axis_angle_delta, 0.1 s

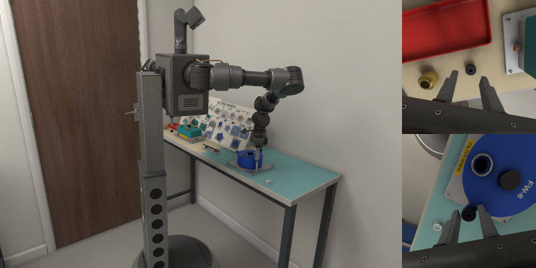R 427 -159 93, 0 0 -100, 55 84 0, 32. L 167 702 66, 0 1 -100, -15 -99 -1, 39. Base. Camera -313 -1297 639, 33 89 -30, 94 -34 1

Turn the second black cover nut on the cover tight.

right position: 0.0 0.0 0.0; rotation: -0.03 -0.01 -1.00 3.2; gripper: 1.3
left position: 0.0 0.0 0.0
base: 0.0 0.0 0.0
